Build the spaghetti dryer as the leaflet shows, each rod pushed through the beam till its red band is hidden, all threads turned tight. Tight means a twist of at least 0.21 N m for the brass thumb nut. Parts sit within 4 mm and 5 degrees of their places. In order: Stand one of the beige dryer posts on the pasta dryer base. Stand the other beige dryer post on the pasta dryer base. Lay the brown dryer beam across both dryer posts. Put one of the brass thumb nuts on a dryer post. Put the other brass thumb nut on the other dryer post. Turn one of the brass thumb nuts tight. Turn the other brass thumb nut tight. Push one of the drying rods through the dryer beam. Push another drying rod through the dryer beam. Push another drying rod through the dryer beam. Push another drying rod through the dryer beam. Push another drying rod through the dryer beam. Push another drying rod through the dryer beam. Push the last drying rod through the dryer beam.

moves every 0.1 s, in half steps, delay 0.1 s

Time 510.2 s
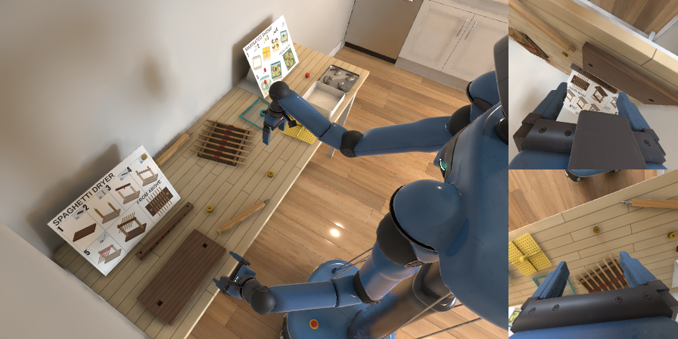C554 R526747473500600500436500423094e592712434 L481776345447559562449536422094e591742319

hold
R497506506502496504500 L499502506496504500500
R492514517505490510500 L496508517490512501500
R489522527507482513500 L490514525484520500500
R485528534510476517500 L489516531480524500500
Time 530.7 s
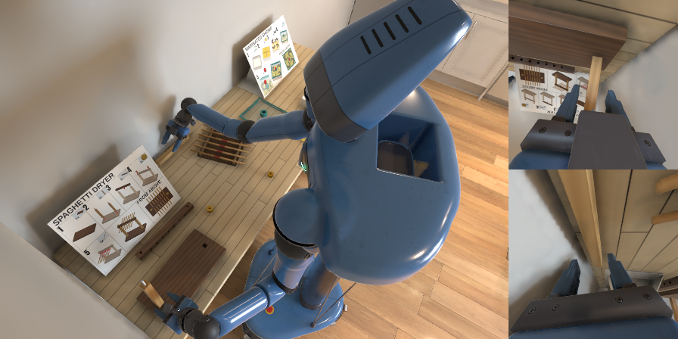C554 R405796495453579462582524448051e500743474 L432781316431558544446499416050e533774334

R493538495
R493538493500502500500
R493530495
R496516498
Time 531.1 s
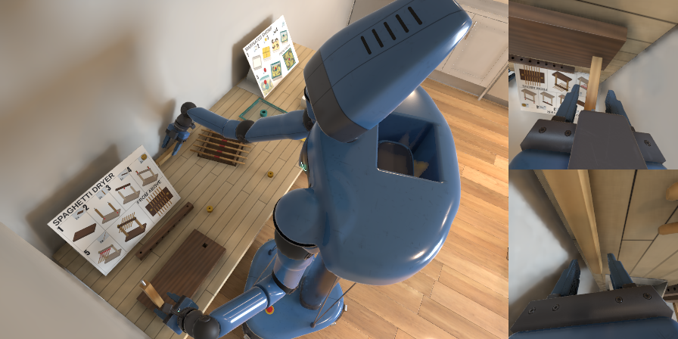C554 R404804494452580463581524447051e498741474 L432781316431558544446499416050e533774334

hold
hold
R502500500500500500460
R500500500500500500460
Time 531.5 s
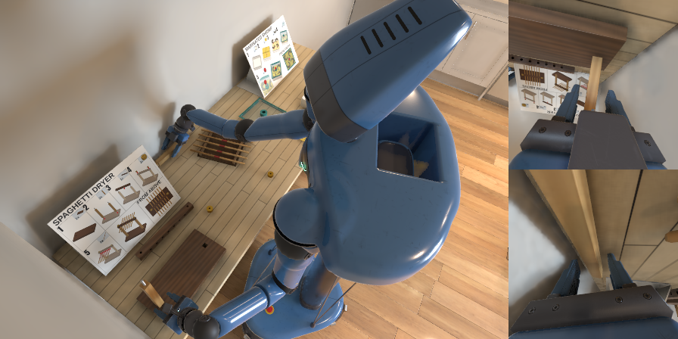C554 R404804494452580463581524447051e498741474 L432781316431558544446499416050e533774334

R500500500500500500460
hold
R500500500500500500460
hold
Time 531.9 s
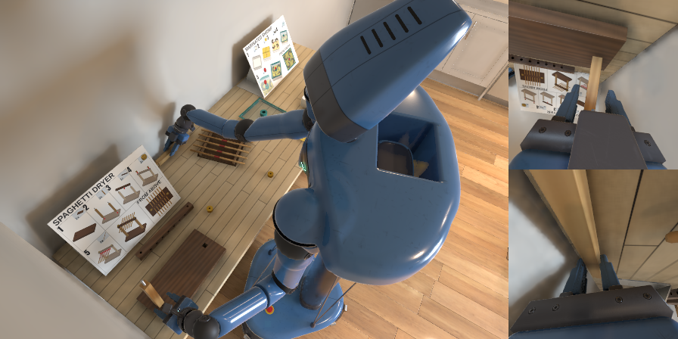C554 R404804494452580463581524447025e498740474 L432781315431558544446499416050e533774334

hold
R500504500
hold
hold
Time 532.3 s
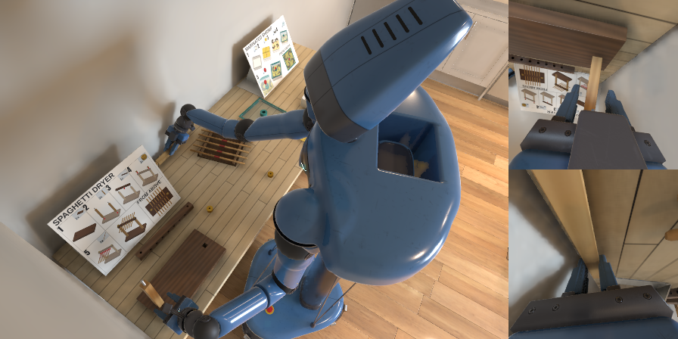C554 R404804494452580463581525447023e498740474 L432781315431558544446499416050e533774334

hold
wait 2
R500490500 L508476497504496496500
R500476498500502500500 L514448495505492493500
R499456492496508504500 L517426492503492492500
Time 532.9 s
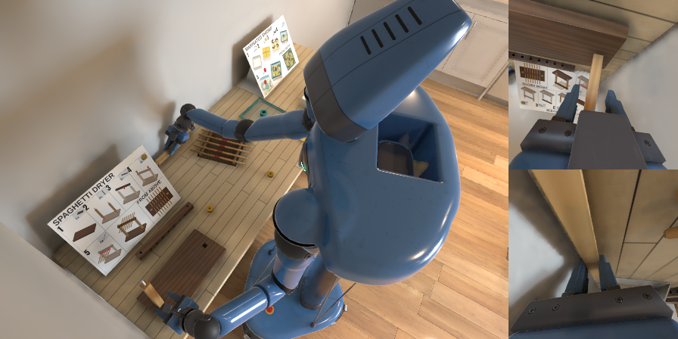C554 R403801494452580463581524447023e499742473 L433775315431558543449502414050e532774333

R505440485493514507500 L517412492501494494500
R514424477489522507500 L506402495498500500500
R523416472485526510500 L494400501495506507500
R535422470483528510500 L482400506491508513500
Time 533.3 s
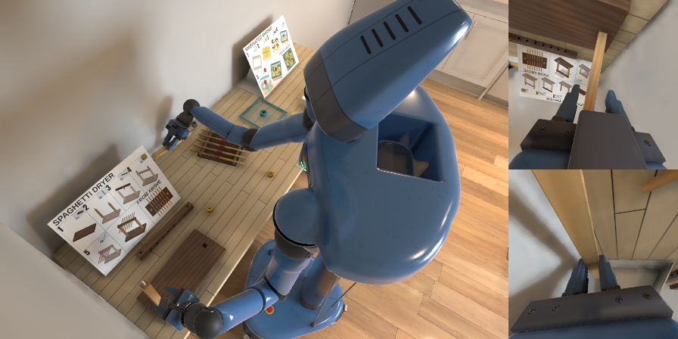C554 R406786489442574466570524433023e508753467 L435754314431560541449501414050e522773326

R542436474481528508500 L475400506493510515500
R544456478480528506500 L475402506499506514500
R544470482480530504500 L478408504505500514500
R547482485480530504500 L484424500509496509500
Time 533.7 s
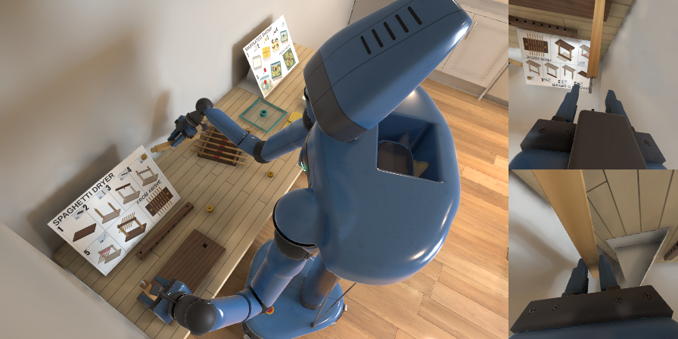C554 R417775484430566472549515414023e520762460 L429731315426552543447495415050e507769315

R547488485480528506500 L490444497511494505500
R545490486480528506500 L496470498
R543490486482526506500
R537492488486520505500
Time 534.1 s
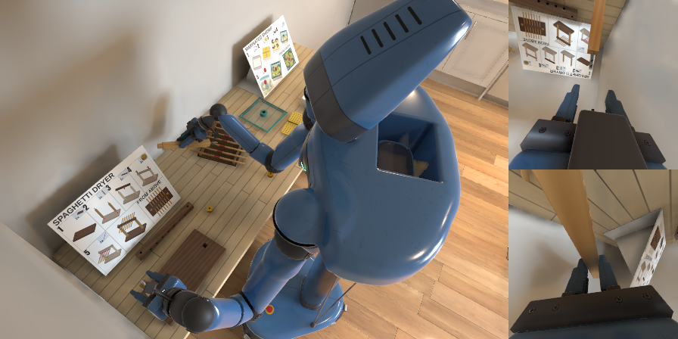C554 R427773481422559478530504405023e533769453 L428725315424549543449497414050e503767312

R527496491490516503500
R514498497494508501500
hold
hold
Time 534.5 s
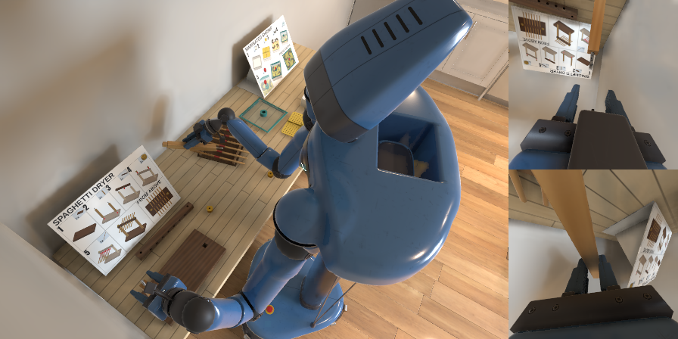C554 R430772480421558480525501403023e537770450 L428725315424549543449497414050e503767312

hold
L502498500
R502490498e500494500 L502492500e500494500
R500478498e500480500 L502478500e502480500
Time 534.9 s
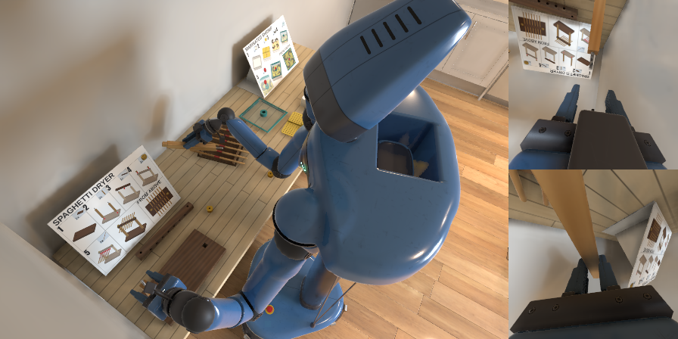C554 R430771480421558480525501403023e537770450 L428724315424549543449497414050e503767312

R500466500e500466500 L500466500e502466502
R502454500e500458500 L500454500e498458498
R502444500e496456502 L502446500502500500500e491452493
R500450500e498458502 L502450500e495456494
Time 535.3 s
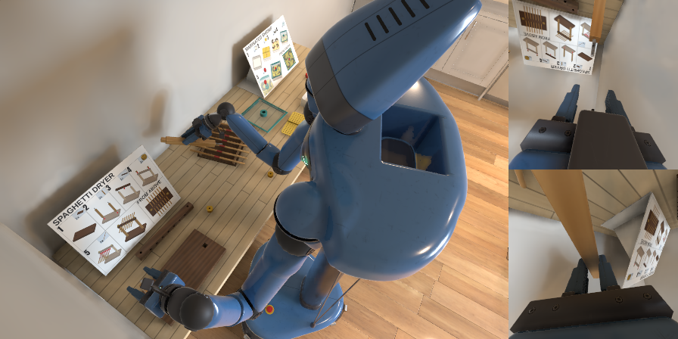C554 R430762480421558480525501403023e536761451 L428715315424549544449498414050e502758311

R500458500e500460500 L500458498e500460500
R500458500e500460500 L500458500e500460500
R502458500e502460500 L500458500e500460500
R502462500e502460498 L500460500e502460502
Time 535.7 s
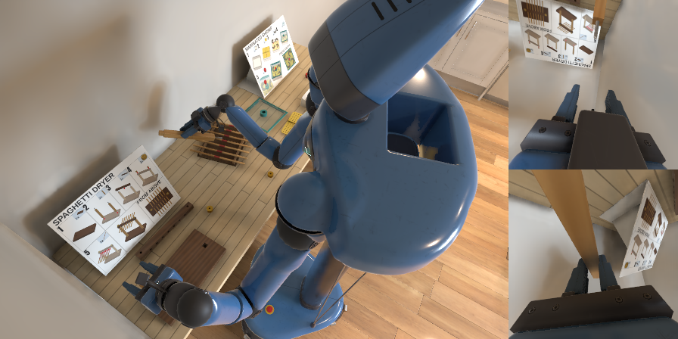C554 R430752480421558480525501403023e536752451 L428706315424549544449498414050e501748311

R500460500e502460500 L500460500e502460502
R500458500e500460500 L502460500e500460502
R500460500e500460500 L502460500e500460500
R500466500e504462498 L500466500e507464505
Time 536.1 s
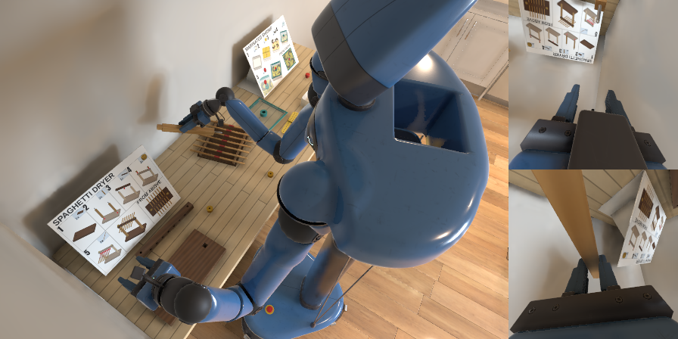C554 R430742480421558480525501403023e536743451 L428696315424549544449498414050e501739311

R502480500e506468495 L500480500e511472509
R502492500
hold
hold
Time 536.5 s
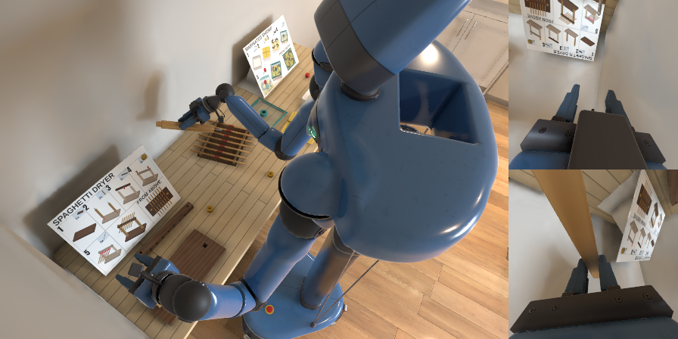C554 R430741480421558480525501403023e537739450 L428694315424549544449498414050e503736312

hold
hold
R501478494496502498500
R501460488490506497500
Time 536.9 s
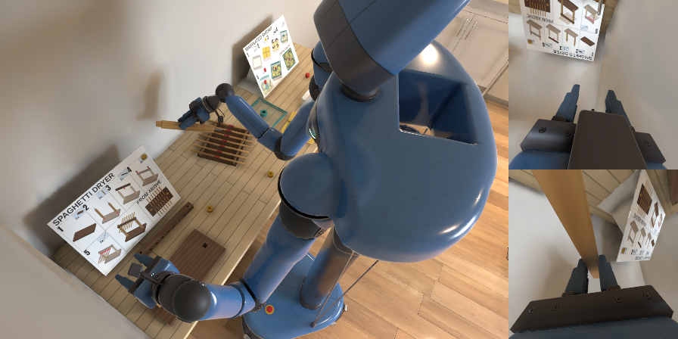C554 R430739479421558480524499403023e536739451 L428694315424549544449498414050e503736312

R504468480481510492500
R507484469473512489500
R507498465469514489500
R506508463469514487500
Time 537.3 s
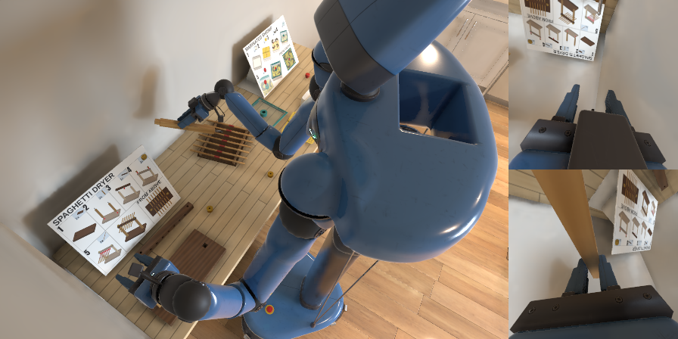C554 R431736473423560476513477404023e535739450 L428694315424549544449498414050e503736312

R508516461471514487500
R510518461470516485500
R510520463470516485500
R510522463470516485500
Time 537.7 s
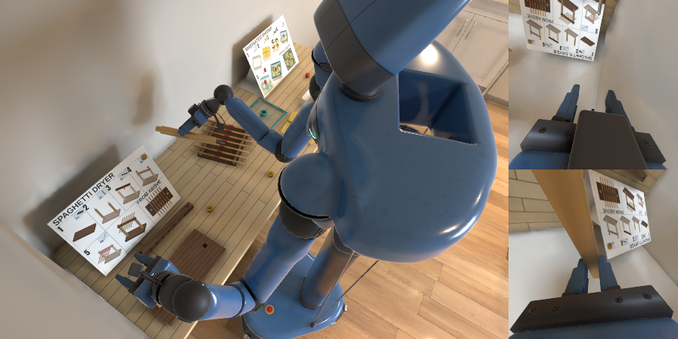C554 R433740464427562471497455411023e538740447 L428694315424549544449498414050e503736312

R512524459470516485500
R512524459470516485500
R512524459470514483500
R512524459472514483500
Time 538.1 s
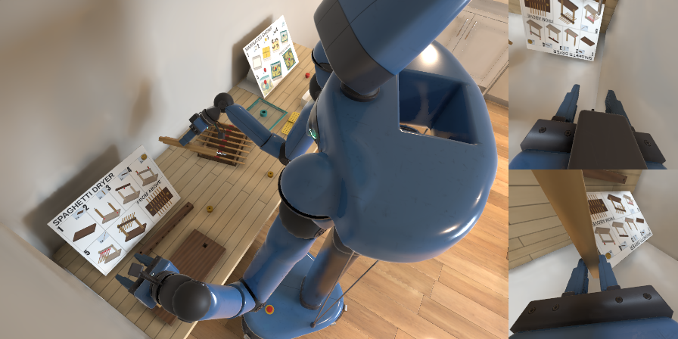C554 R435745456431564466482439423023e541741444 L428694315424549544449498414050e503736312

R514524458472516483500
R516524456472516481500
R516522454472516481500
R515522452474516480500
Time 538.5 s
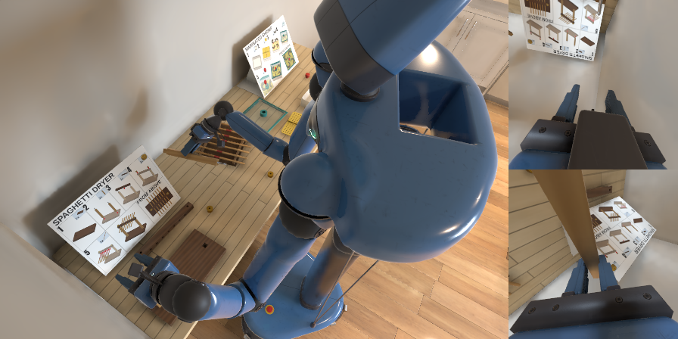C554 R439751445436566460461428443023e545742441 L428694315424549544449498414050e503736312

R515522450474516480500
R515520450474516480500
R517518448474516480500
R517516446474516478500
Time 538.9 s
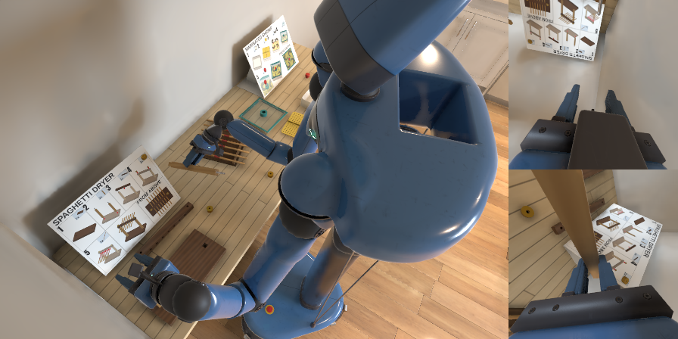C554 R442756433441567455444426464023e549742439 L428694315424549544449498414050e503736312

R517516444474514478500
R517514442474514478500
R517512442474516478500
R516510440474516478500
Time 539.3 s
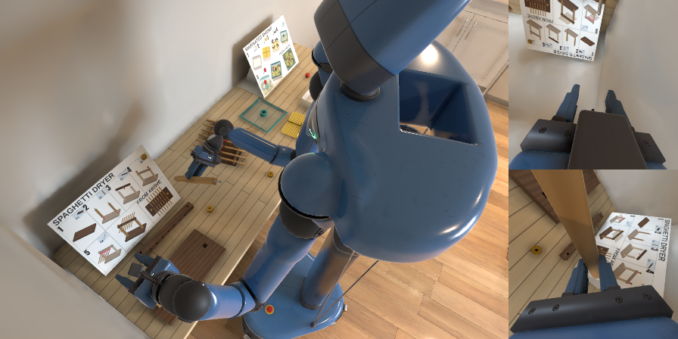C554 R445759422446567449430431483023e552742437 L428694315424549544449498414050e503736312

R518510440476516478500
R518508440476516478500
R516506440476518478500
R516506440476518478500
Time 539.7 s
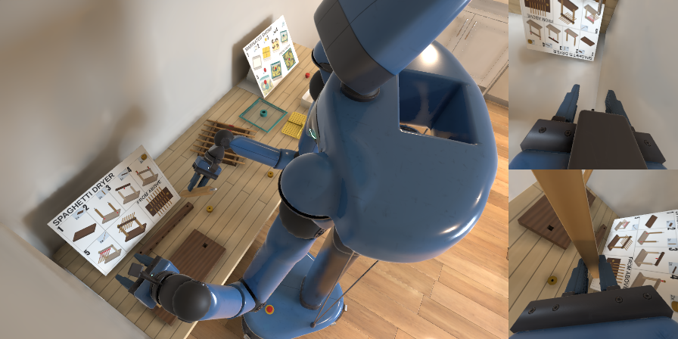C554 R449761407450566443417445508023e555743437 L428694315424549544449498414050e503736312

R517504442476518478500
R517504444476518478500
R517506444476518478500
R519506446476518478500
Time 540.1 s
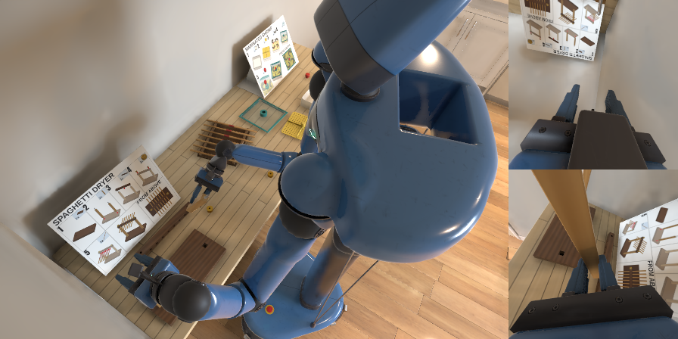C554 R452763396453563439412460527023e558743436 L428694315424549544449498414050e503736312

R519506448476518478500
R519508448476518478500
R519512448476516478500
R519516452476516478500
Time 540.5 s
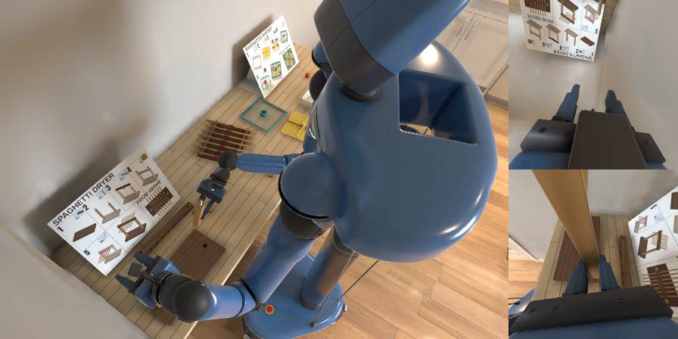C554 R456765384455560434412482544023e560743437 L428694315424549544449498414050e503736312

R520526458478516480500
R517536464482514482500 L500498500
R510540479489508489500
R505538493
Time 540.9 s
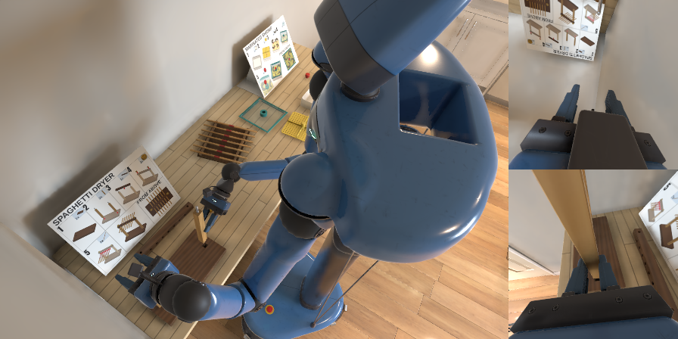C554 R459772376456557431416500554023e563742438 L428694315424549544449498414050e503736312

R502524500
hold
hold
hold
hold
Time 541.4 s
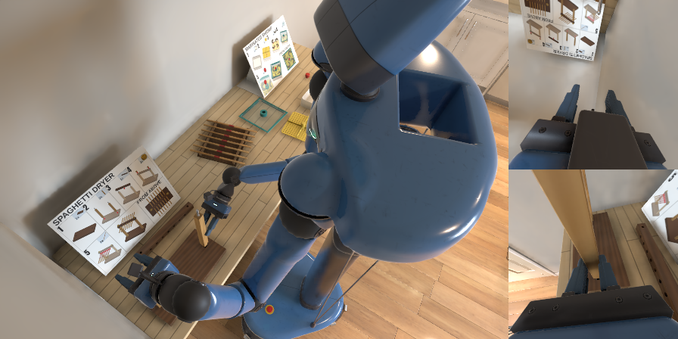C554 R460775376455557431416500554023e563742438 L428694315424549544449498414050e503736312

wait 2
R502498500
hold
R500498500
hold
R500500500500502500500
R500508500
R500516500502502500500
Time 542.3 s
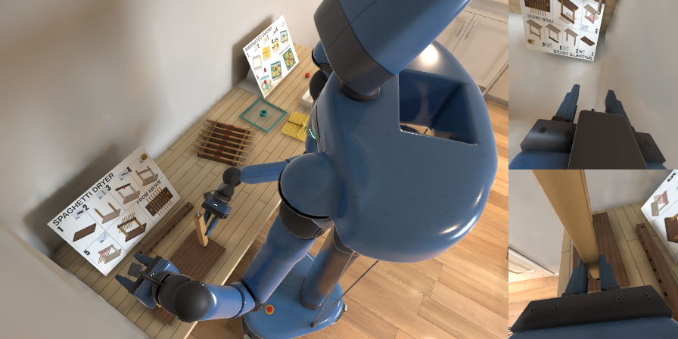C554 R460776376455557431416500555023e563742438 L428694315424549544449498414050e503736312

R500518500
R500516502
hold
R500508500
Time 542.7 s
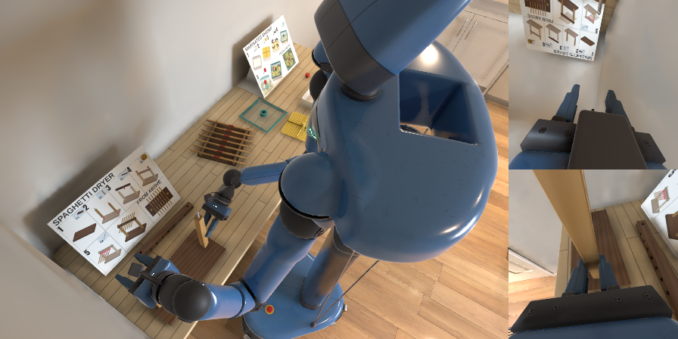C554 R460778376454556431417499555023e563742438 L428694315424549544449498414050e503736312

hold
hold
R500510500
R498512500
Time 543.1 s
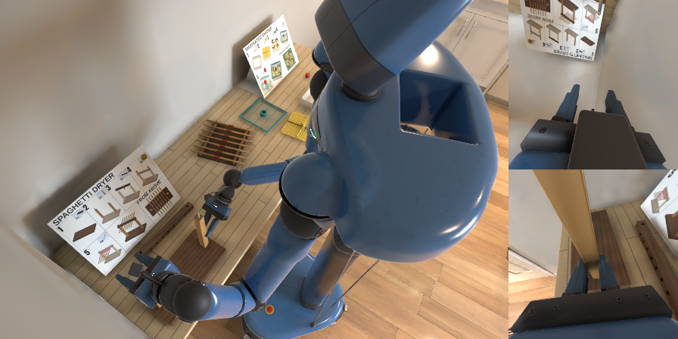C554 R460779376454557431417500555023e563742438 L428694315424549544449498414050e503736312

hold
R500504498
hold
hold
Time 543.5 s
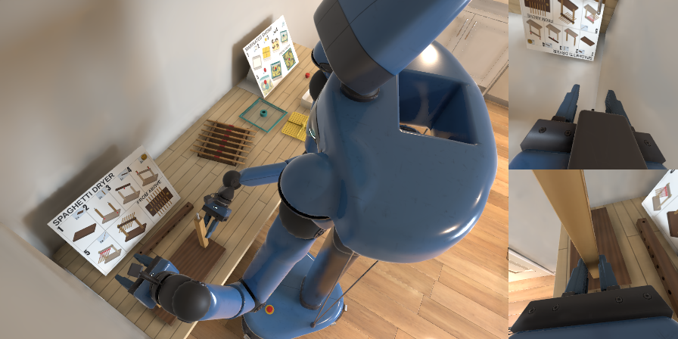C554 R459780376455558432417500555023e563742438 L428694315424549544449498414050e503736312

R500498502498500500500
R500498500
hold
hold
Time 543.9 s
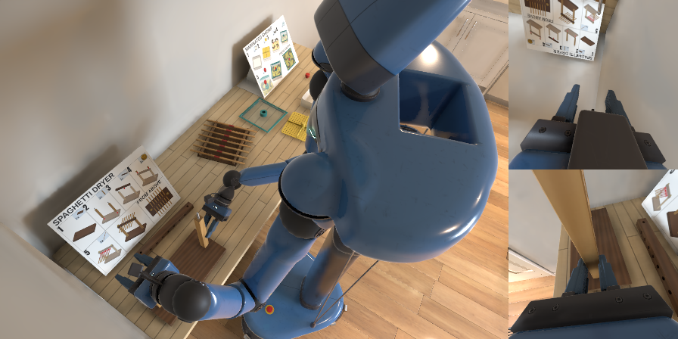C554 R459780376455557432417500555023e563742438 L428694315424549544449498414050e503736312

R500510500
R500522500
R500516500
hold
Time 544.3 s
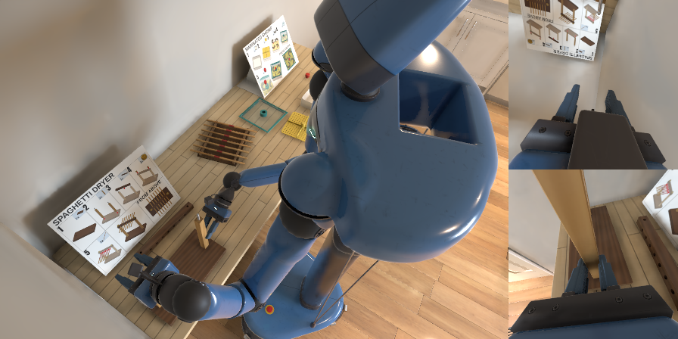C554 R459783376455557431417500555023e563742438 L428694315424549544449498414050e503736312

R500502500
hold
R500502500500500500527
L500500500
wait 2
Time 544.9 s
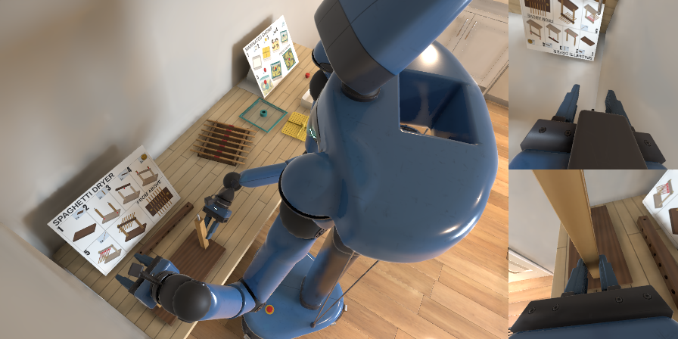C554 R459783376455557431417500555046e563742438 L428694315424549544449498414050e503736312

hold
hold
R502498504
R512494517
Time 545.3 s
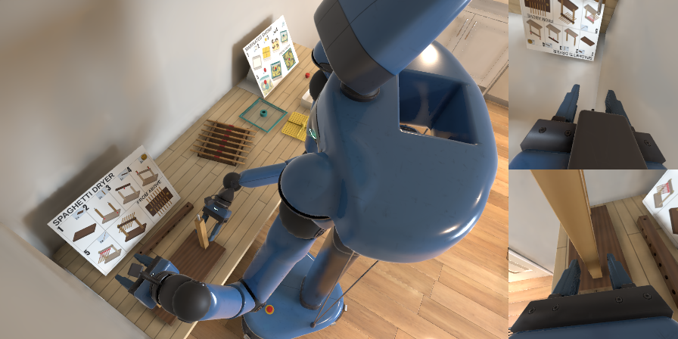C554 R460783376455557431417500555050e563742438 L428694315424549544449498414050e503736312

R523488534
R529484545
R525484552502500502506
R495496553505500506500
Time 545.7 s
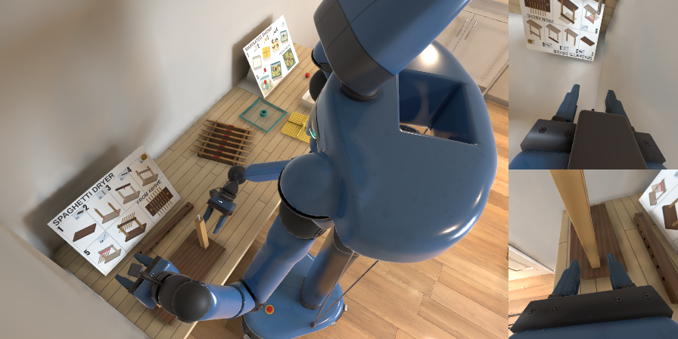C554 R465780387454557432417498555050e571742438 L428694315424549544449498414050e503736312

R456510548507500511500
R425522531507500509500
R409526515505502506500
R404524507502502500500
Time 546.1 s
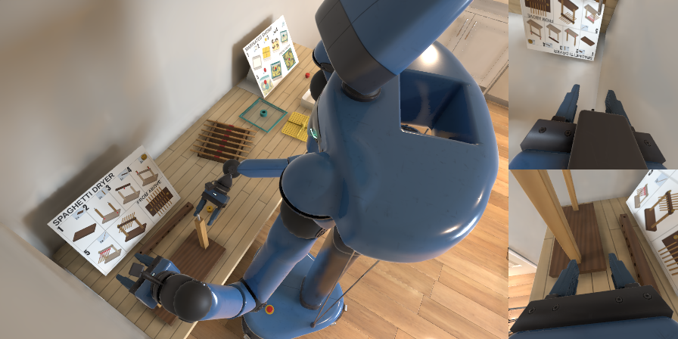C554 R451784393451557434417491555056e559743436 L428694315424549544449498414050e503736312

R406522505499504494500
R406516505497504492500
R408514505495506492500
R414516504495506494500
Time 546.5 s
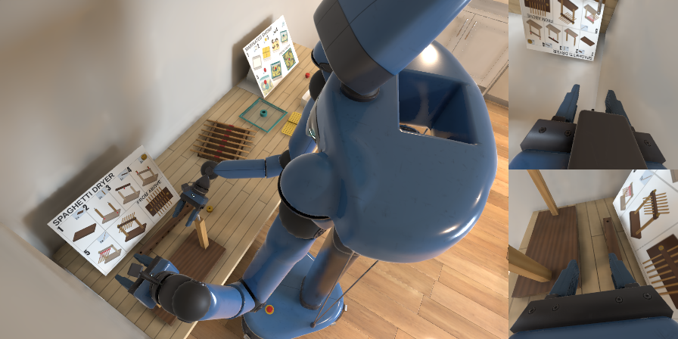C554 R430788394452557434418497557056e537740436 L428694315424549544449498414050e503736312

R424522501498504496500
R447528497498504498500
R473530493
R491520495
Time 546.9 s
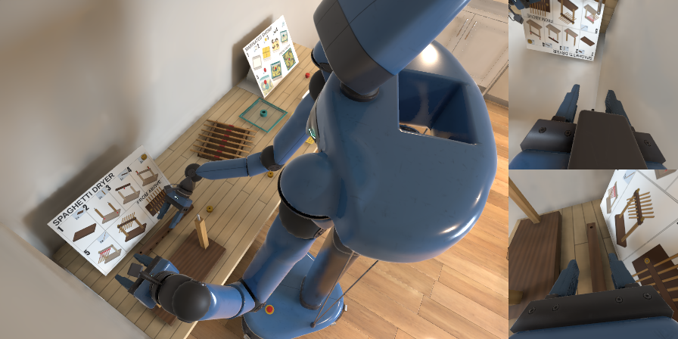C554 R417794393451557434420500559056e522735435 L428694315424549544449498414050e503736312

hold
hold
hold
R495518494502500498500
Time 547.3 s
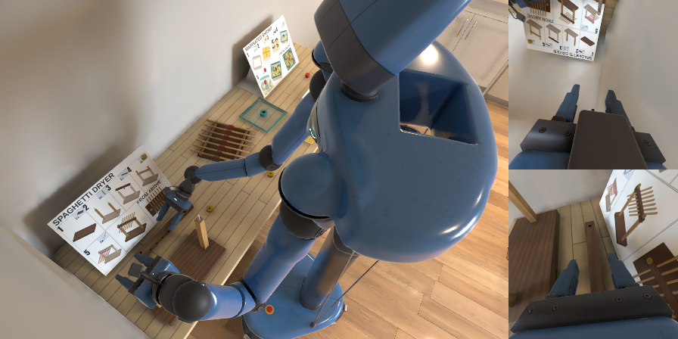C554 R417796393451557434420500560056e522735435 L428694315424549544449498414050e503736312

R491536489
R491538487
R493530491
R497516494
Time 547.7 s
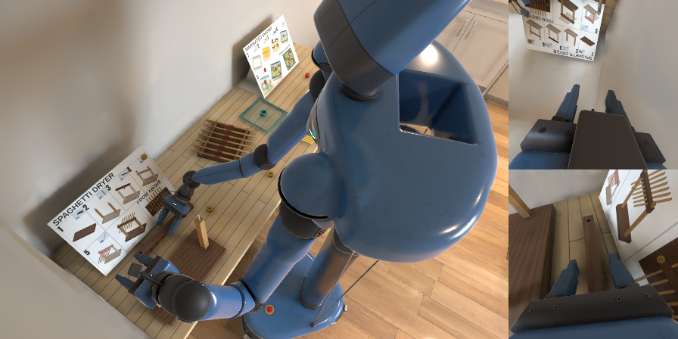C554 R415803391452558434420500559056e515732434 L428694315424549544449498414050e503736312

hold
hold
R500498502500502500460
R500500502500502500460
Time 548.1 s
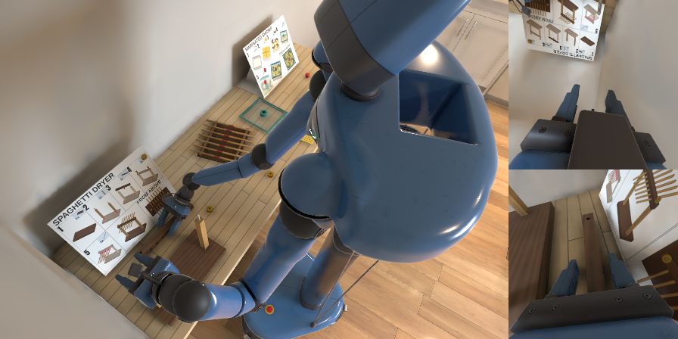C554 R415803391451558435420500560056e515732434 L428694315424549544449498414050e503736312

R500500500500500500460
hold
R500500500500500500460
R500500500500500500472
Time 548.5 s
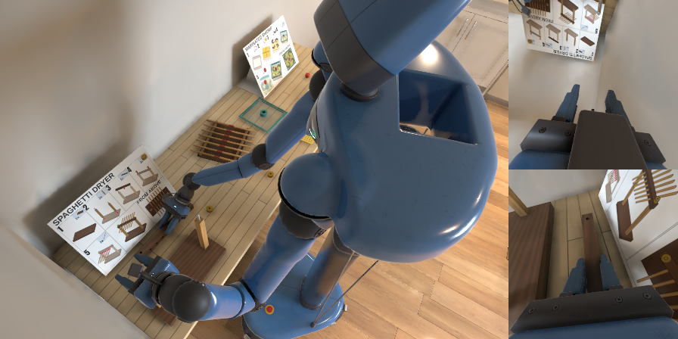C554 R415803391451558435420500560028e515732434 L428694315424549544449498414050e503736312

hold
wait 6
R498502500
hold
R500502500
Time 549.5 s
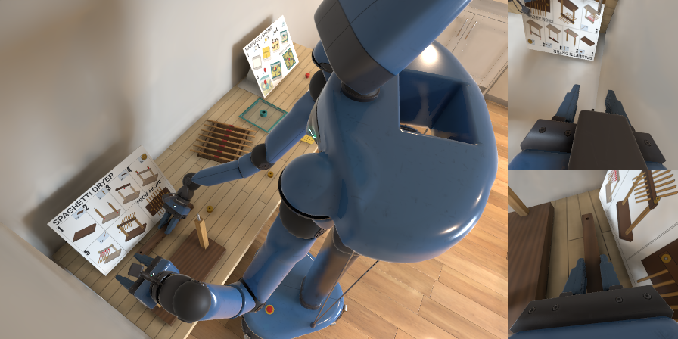C554 R415803391451558435420500560028e514731434 L428694315424549544449498414050e503736312

hold
R500500500
R500488500
R500472498
R501456486498496502500
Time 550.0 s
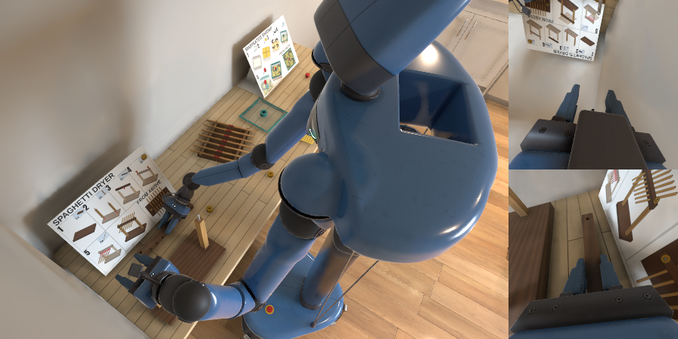C554 R415802391451558435420500560028e516733434 L428694315424549544449498414050e503736312

R503446472498494504500
R506430461499492506500
R510416453501492506500
R511408451500492504500
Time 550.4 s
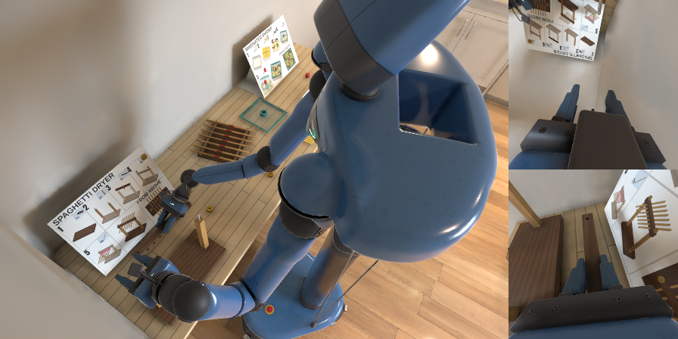C554 R416786383453556432417497556028e522735432 L428694315424549544449498414050e503736312

R513408452502494502500
R512408457
R512410457504500500500
R514410454504502500500
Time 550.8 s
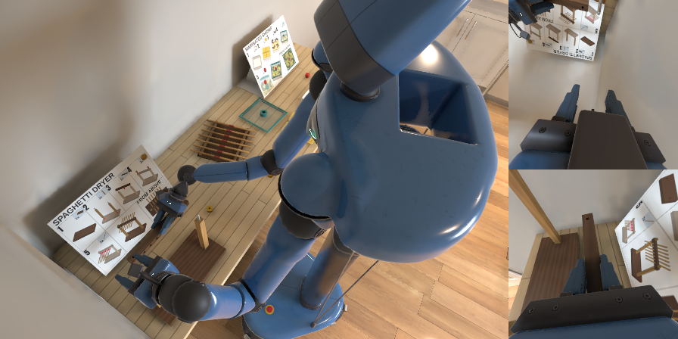C554 R419765373454558433416495554028e524736429 L428694315424549544449498414050e503736312

R515410452504504500500
R519412452502504498500
R523412452
R527414451498500498500
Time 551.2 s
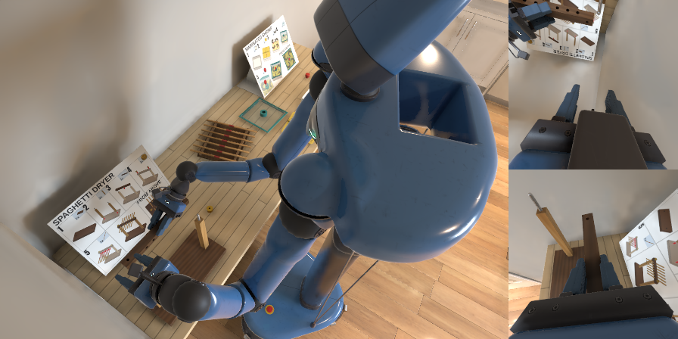C554 R423748363452560435417495556028e523735425 L428694315424549544449498414050e503736312

R533416451
R543420450496498498500
R551428449496498496500
R554452453496496496500
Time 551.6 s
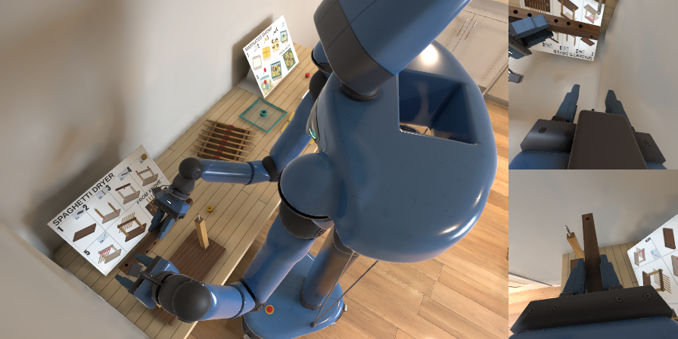C554 R432729351454559434417498556028e522734420 L428694315424549544449498414050e503736312

R548478459496496498500
R532508475
R511526493
R502520502
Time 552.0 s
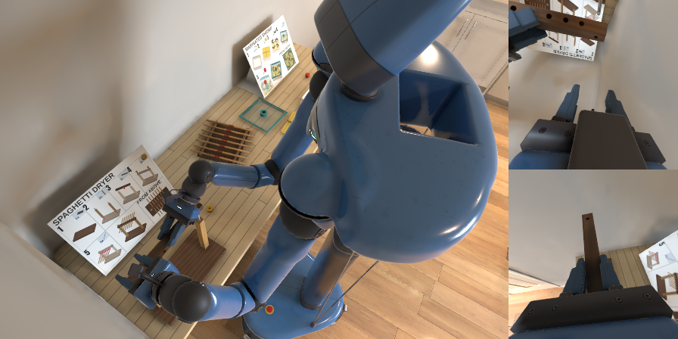C554 R440729345456558432416500554028e526735419 L428694315424549544449498414050e503736312

hold
hold
R500500500
hold
